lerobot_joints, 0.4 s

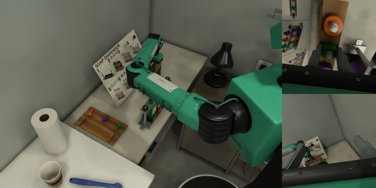R joints 58 110 -55 134 -25 0 -42, 499 -387 531, 89 46 -7, 43 -87 -22, 110. L joints 79 19 -91 58 -97 80 -14, 747 142 142, 1 0 -100, -81 -59 -1, 33. Torso joints 794. Base. Camera -261 656 1136, 62 -27 -74, -39 -92 1
{"right_j1.pos": 58.1, "right_j2.pos": 110.1, "right_j3.pos": -54.7, "right_j4.pos": 134.2, "right_j5.pos": -24.6, "right_j6.pos": 0.2, "right_j7.pos": -42.0, "right_grip.pos": 100, "left_j1.pos": 78.7, "left_j2.pos": 18.9, "left_j3.pos": -91.3, "left_j4.pos": 57.7, "left_j5.pos": -96.8, "left_j6.pos": 79.5, "left_j7.pos": -14.4, "left_grip.pos": 30, "t1.pos": 794.0, "forward.pos": 0.0, "left.pos": 0.0, "turn_left.pos": 0.0}

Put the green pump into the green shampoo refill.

{"right_j1.pos": 58.2, "right_j2.pos": 110.1, "right_j3.pos": -54.8, "right_j4.pos": 134.3, "right_j5.pos": -24.6, "right_j6.pos": 0.3, "right_j7.pos": -42.0, "right_grip.pos": 100, "left_j1.pos": 84.5, "left_j2.pos": 20.8, "left_j3.pos": -89.4, "left_j4.pos": 62.0, "left_j5.pos": -94.3, "left_j6.pos": 85.8, "left_j7.pos": -12.6, "left_grip.pos": 0, "t1.pos": 794.0, "forward.pos": 0.0, "left.pos": 0.0, "turn_left.pos": 0.0}
